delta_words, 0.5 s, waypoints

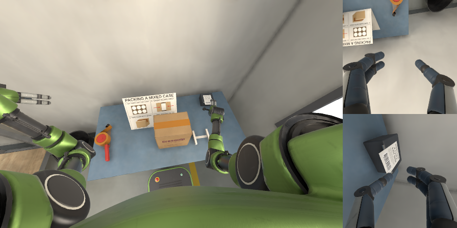R 361 826 604, 19 35 92, 5 -94 35, 30, tips 0 -24 146, 12 23 147, -12 23 147. L -591 398 313, -3 84 54, -100 -6 5, 66, tips 0 42 146, 12 -41 147, -12 -41 147. Base. Camera 958, 0 86 51, 100 0 0

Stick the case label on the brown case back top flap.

R right 6 down 6 near 3 cw 2 tipleft 1 open 1t500500500i500500500m500500500 L right 0t500500500i500499500m500500500 B500500500
